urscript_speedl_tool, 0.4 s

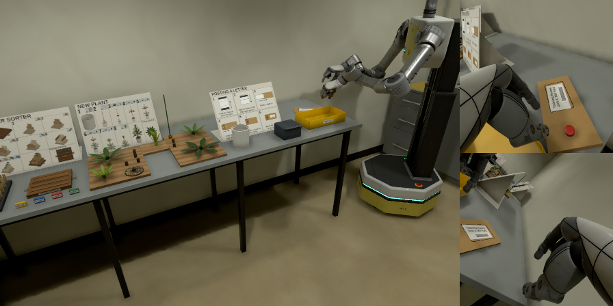R 678 609 2185, -48 87 13, -86 -44 -26, 27, tips 14 21 134, 16 81 135, 7 47 80, -11 44 72. L 617 650 1960, -5 93 36, 100 5 2, 16, tips 15 -28 134, 16 -73 136, 6 -47 80, -11 -43 71. Base. Camera 1530, -2 47 88, 100 5 0

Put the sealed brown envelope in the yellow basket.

speedl(in_tool([0.000, 0.000, 0.000, 0.00, 0.00, 0.00]), a=5) # right
rq_move(188) # right
set_thumb([0.000, 0.000, 0.000]) # right
set_index([0.000, 0.000, 0.000]) # right
set_middle([0.000, 0.000, 0.000]) # right
set_ring([0.000, 0.000, 0.000]) # right
speedl(in_tool([0.043, 0.022, 0.072, -0.16, -0.03, 0.21]), a=5) # left
rq_move(203) # left
set_thumb([0.000, 0.000, 0.000]) # left
set_index([0.000, 0.000, 0.000]) # left
set_middle([0.000, 0.000, 0.000]) # left
set_ring([0.000, 0.000, 0.000]) # left
set_base([0.000, 0.000, 0.000])
